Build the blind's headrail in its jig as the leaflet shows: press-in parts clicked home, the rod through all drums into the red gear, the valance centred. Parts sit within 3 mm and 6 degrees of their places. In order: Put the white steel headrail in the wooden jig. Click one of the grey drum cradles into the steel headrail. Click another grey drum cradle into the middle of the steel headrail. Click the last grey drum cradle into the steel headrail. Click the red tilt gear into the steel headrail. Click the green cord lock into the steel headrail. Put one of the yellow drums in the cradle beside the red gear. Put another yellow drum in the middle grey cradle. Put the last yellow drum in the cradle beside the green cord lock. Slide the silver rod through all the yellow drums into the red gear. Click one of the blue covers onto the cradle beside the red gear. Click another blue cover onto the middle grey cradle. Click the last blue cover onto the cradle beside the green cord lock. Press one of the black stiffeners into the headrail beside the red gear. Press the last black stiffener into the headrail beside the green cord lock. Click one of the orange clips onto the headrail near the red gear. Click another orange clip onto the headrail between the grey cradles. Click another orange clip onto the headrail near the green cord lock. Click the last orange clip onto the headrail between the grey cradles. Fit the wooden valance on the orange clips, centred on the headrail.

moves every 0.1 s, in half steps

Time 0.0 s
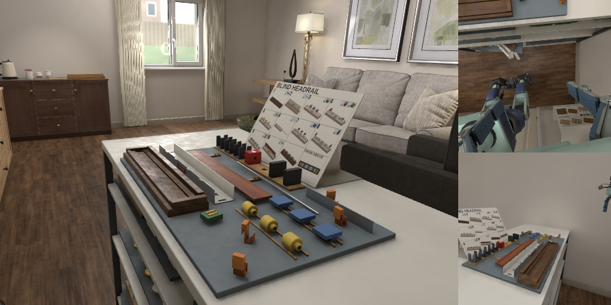C516 R408510367500600500562500422138e327415387

hold
B501502500
B504506500
B508512500
B513519500
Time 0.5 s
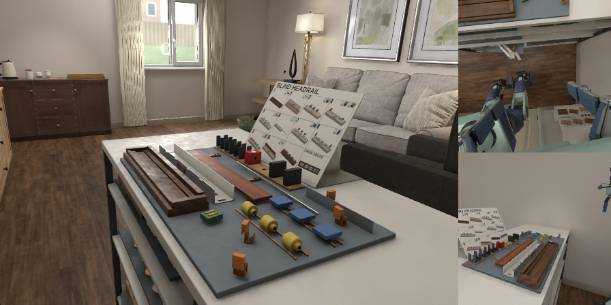C516 R408510370500600501562501422138e326415391

B516524500
B519528500
B521531500
B522533499
B523534499
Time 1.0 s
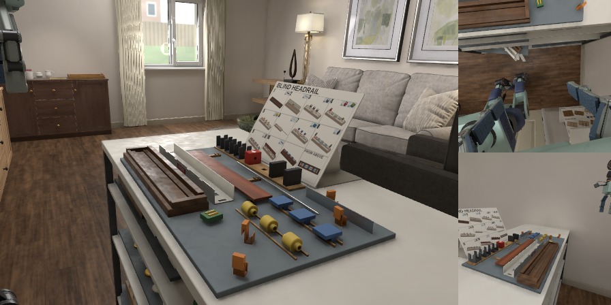C516 R406510391500600500562500422138e325415409

B523535500
B522533500
B520530500
B518526500
B515522500
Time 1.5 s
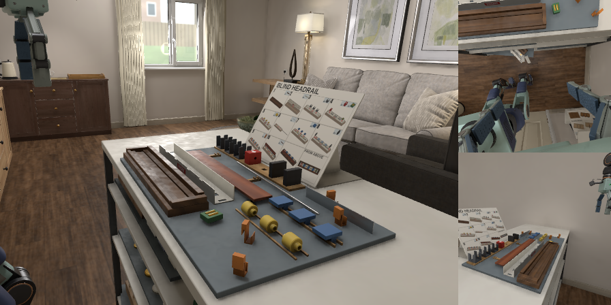C516 R405510412500600500562500422138e324415430

B511517500
B507511500
B503505500
B503504500
B508510500
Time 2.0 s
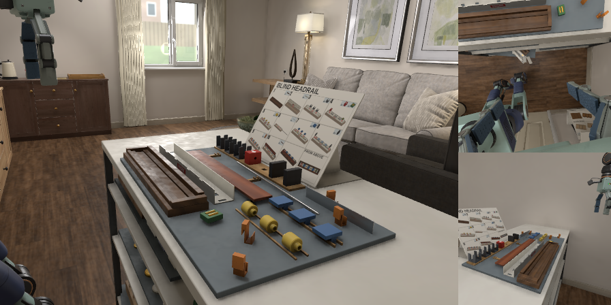C516 R405510417500600501562500422138e323415437

B515518500
B520525500
B523529500
B524530501
B523529501
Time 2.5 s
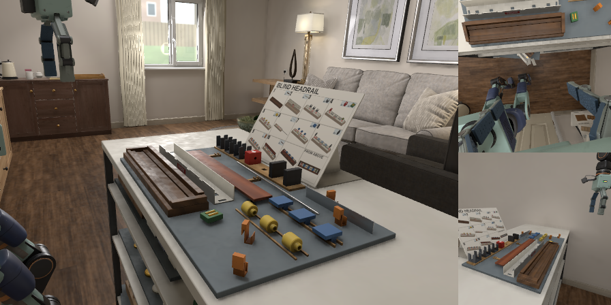C516 R405510436500600500562500422138e323415454

B521526500
B517521500
B511513500
hold
hold
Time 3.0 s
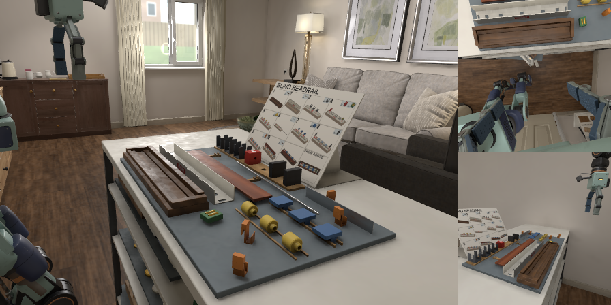C516 R405510447500600500562500422138e324415467

hold
hold
hold
hold
R515512509500490500460
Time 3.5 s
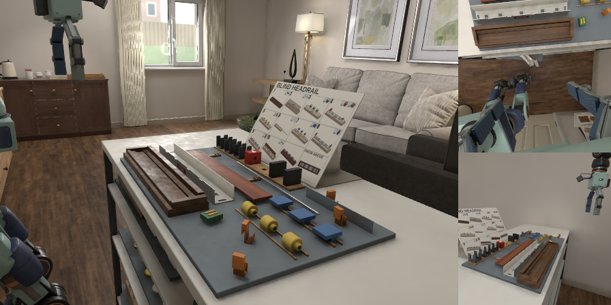C516 R405510446500600500562500422138e324415466

R532528521500480500460
R554544536500470500460
R568556544500460500460
R574562550497456499460
R578564553499454498468
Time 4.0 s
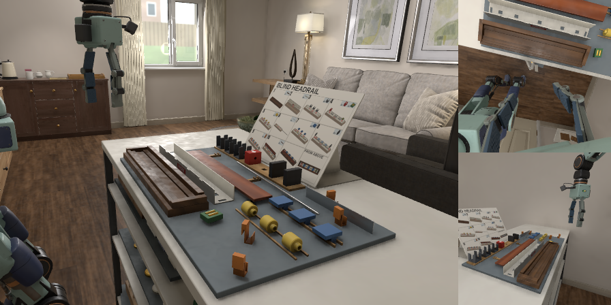C516 R422525458499600500585501448080e345417481

R578564553501452497500
R581566551499452498500
R579566552499452498500
R580566554501452497500
R579566552501452497500
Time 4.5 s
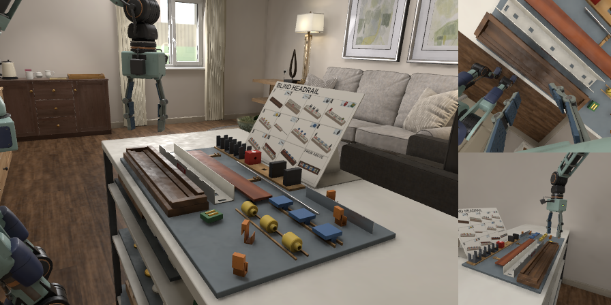C516 R444543473499600500600501492070e370428493

R579566552501452497500
R578566554501452497500e569556521
R578564554501452497500
R576562553501454497500
R568558546501458497500
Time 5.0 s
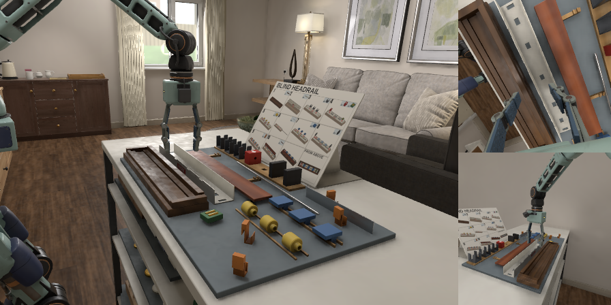C516 R465561487499600500593501536070e390444498

R550546533501470497500
R532534521501482497500
R515518509500492496500
hold
hold
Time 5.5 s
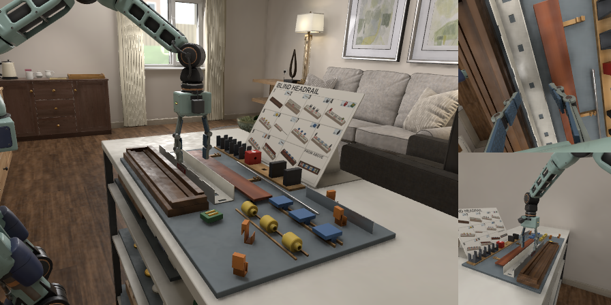C516 R470567491500600500589500547070e396452499

hold
hold
R494502500503500501500
R486508502503498503500
R490516502
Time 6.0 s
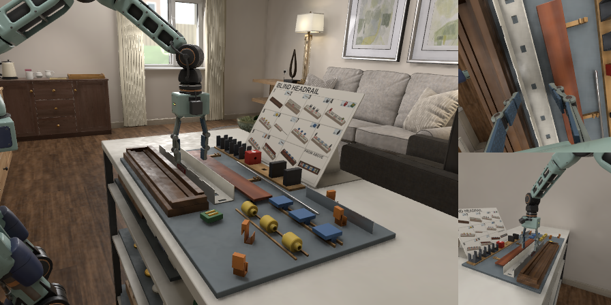C516 R469569491499600501588500547070e396451498

R497522503
R500524500
R499518498
R500510500
R500504500502500499460
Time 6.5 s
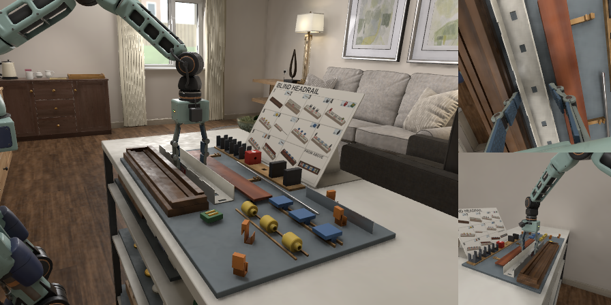C516 R469573491499600502588500547070e398453498

R500500500502500499460
R500498500500500500460
R500500500500500500460
R501500502500500500490
R500500500500500500490
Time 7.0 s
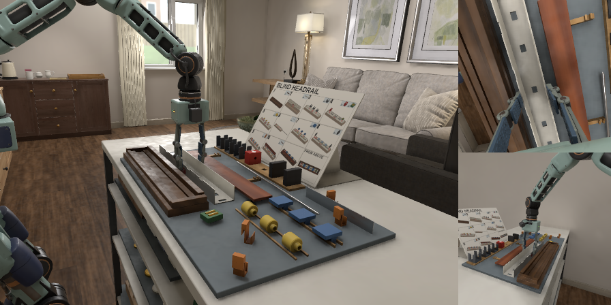C516 R469573491500600502588499547055e398453497

R500500500500500500490
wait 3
R500496500
R500480500
R500460500e485482506
R491444495
R481440490
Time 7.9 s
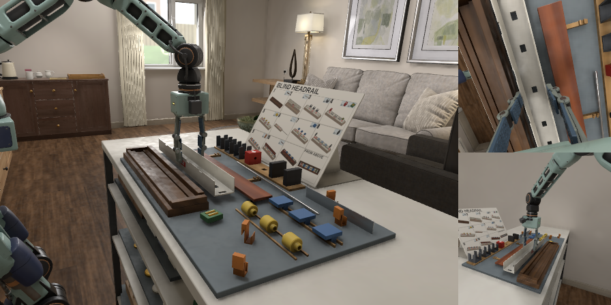C516 R468566491499600502588499547055e395449498

R458448476
R437464463
R426484457
R424500457
R441510468499502503500
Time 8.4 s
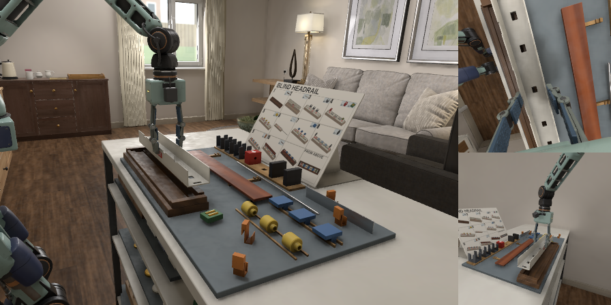C516 R451559481500600502588499547055e383436493

R464512480
R484508492
hold
hold
hold
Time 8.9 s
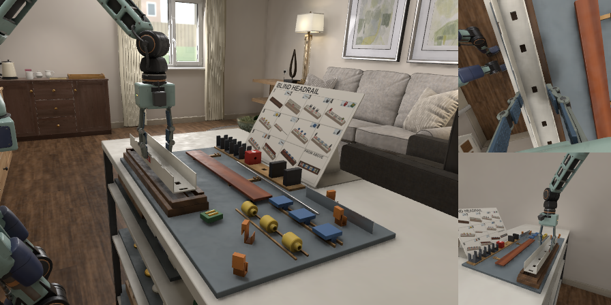C516 R447561479499600502588500547055e381435492

hold
R499504498500498500500e502504506
R499508498502498499500
R500510500
R501508497
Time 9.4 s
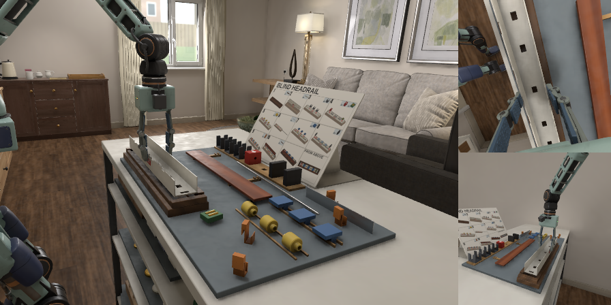C516 R447563478499600502588499547055e382436492

R503504501
R503500503
R503500503
R503500501
R503500501497500499500
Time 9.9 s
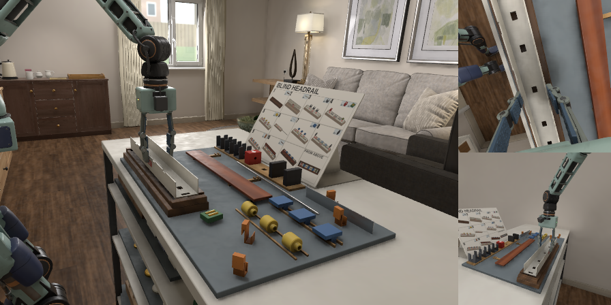C516 R447564479499600502588500547055e383437492

R501500502497500497500
R500500504
R499498507
R499498507
R499498507
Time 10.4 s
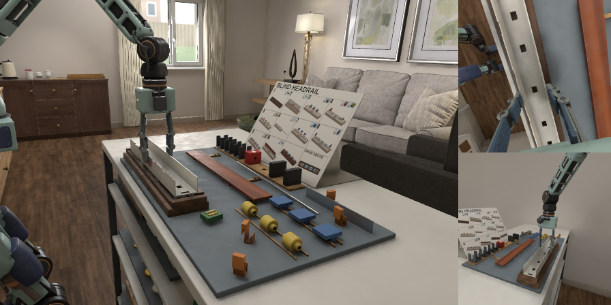C516 R447564480500600500588500547055e383436493

R500500504
R501504502503500501500
R501506502
R502506499503500501500
R500506500
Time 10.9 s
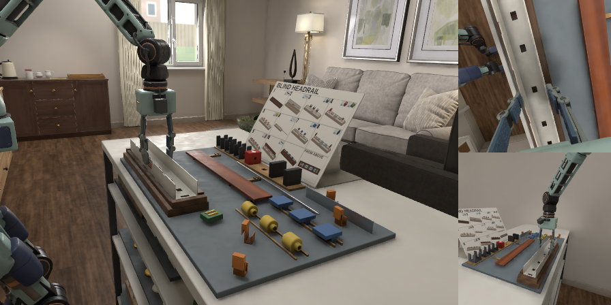C516 R447566479499600502588500547055e384437492

R500506500
R500504500
hold
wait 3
R500500500500500500510
R500500500500500500509
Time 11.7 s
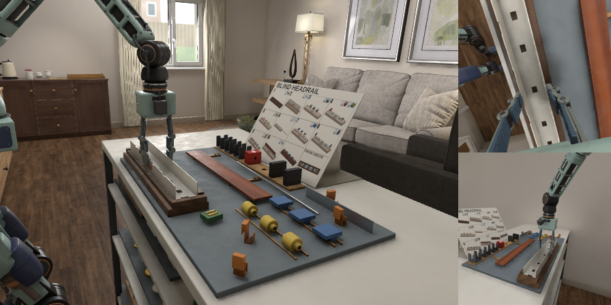C516 R447567479499600502588500547056e384438493

hold
hold
hold
hold
R500490500
R500468500
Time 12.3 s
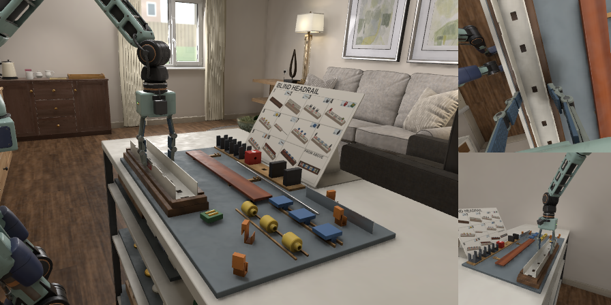C516 R447566479499600502588500547065e384437492

R504450505502502499500
R511442517501508497500
R524456542503522497486
R538484573504540494500
R553504593506552493500e511524554
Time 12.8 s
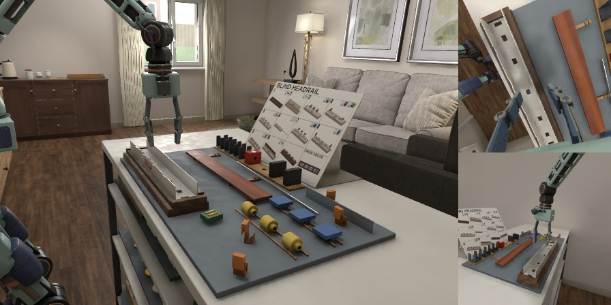C516 R452555488503600504595496531058e379434496

R559510601508556493500e515530559
R559508601510556492500e513532553
R558506600511554491500e510532552
R557508598513554490500
R556508600514554492500
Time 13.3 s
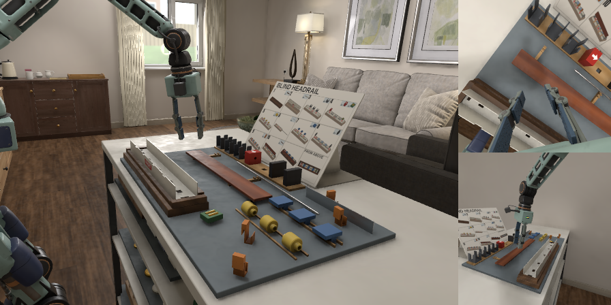C516 R467557516513599509597490478051e383444511

R558506600514556492500
R558506600517554493500
R557508602517554493500
R559508601519554494500e511560549
R555508598519552494500
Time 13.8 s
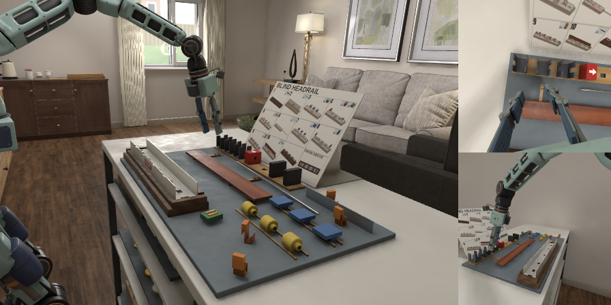C516 R483559544522596514572493431051e387458525

R551506589519548494500
R541508574517540495500
R529512549512526497500
R517510526507514497500
R507506508
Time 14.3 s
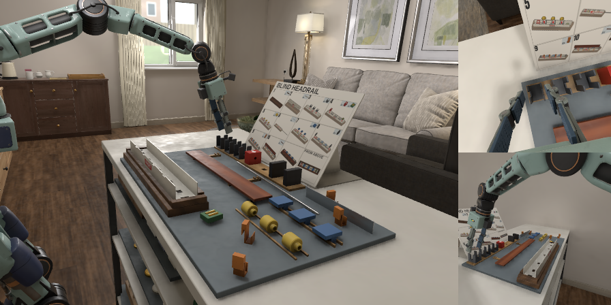C516 R492562561529594517547501412051e390471531

R503500501
hold
hold
hold
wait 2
R501500497
